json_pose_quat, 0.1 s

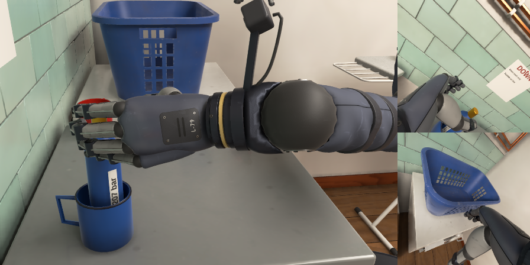R 554 39 313, 0 0 -100, 100 0 0, 96, tips 15 -12 123, 21 106 124, 4 106 125, -13 107 122, -28 104 102. L 298 821 249, 94 -27 -20, -27 -96 1, 78, tips 15 0 124, 21 -93 125, 4 -93 125, -13 -94 122, -28 -95 107. Camera -52 1119 413, 55 -73 -40, -80 -60 1
{"right": {"position": [0.554, 0.039, 0.313], "rotation": [0.000, -0.707, -0.707, 0.000], "gripper": 0.096, "thumb": [0.015, -0.012, 0.123], "index": [0.021, 0.106, 0.124], "middle": [0.004, 0.106, 0.125], "ring": [-0.013, 0.107, 0.122], "little": [-0.028, 0.104, 0.102]}, "left": {"position": [0.298, 0.821, 0.249], "rotation": [0.092, 0.769, -0.102, 0.625], "gripper": 0.078, "thumb": [0.015, 0.000, 0.124], "index": [0.021, -0.093, 0.125], "middle": [0.004, -0.093, 0.125], "ring": [-0.013, -0.094, 0.122], "little": [-0.028, -0.095, 0.107]}}

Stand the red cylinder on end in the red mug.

{"right": {"position": [0.555, 0.040, 0.333]}, "left": {"position": [0.299, 0.820, 0.269], "thumb": [0.015, -0.001, 0.124], "middle": [0.004, -0.094, 0.125], "ring": [-0.013, -0.094, 0.121], "little": [-0.028, -0.094, 0.107]}}
